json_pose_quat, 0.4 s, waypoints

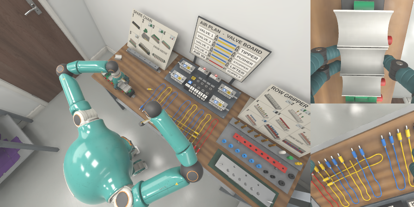R 372 10 1088, 0 0 -100, 0 100 0, 126, tips 0 -75 146, 12 74 147, -12 74 147. L 321 417 936, 1 0 -100, -95 -31 -1, 52, tips 0 35 145, 12 -34 146, -12 -33 146. Base. Camera 305 -184 1905, 14 34 -93, 86 -51 -6
{"right": {"position": [0.372, 0.010, 1.088], "rotation": [0.000, 0.001, 1.000, 0.001], "gripper": 0.126, "thumb": [0.000, -0.075, 0.146], "index": [0.012, 0.074, 0.147], "middle": [-0.012, 0.074, 0.147]}, "left": {"position": [0.321, 0.417, 0.936], "rotation": [0.004, -0.809, 0.587, -0.003], "gripper": 0.052, "thumb": [0.000, 0.035, 0.145], "index": [0.012, -0.034, 0.146], "middle": [-0.012, -0.033, 0.146]}, "base": [0.000, 0.000, 0.000]}

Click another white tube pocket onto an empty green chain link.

{"right": {"position": [0.372, 0.011, 1.088]}, "left": {"position": [0.321, 0.417, 0.938], "rotation": [0.003, -0.809, 0.588, -0.002], "thumb": [0.000, 0.036, 0.145], "index": [0.012, -0.036, 0.146], "middle": [-0.012, -0.035, 0.146]}}
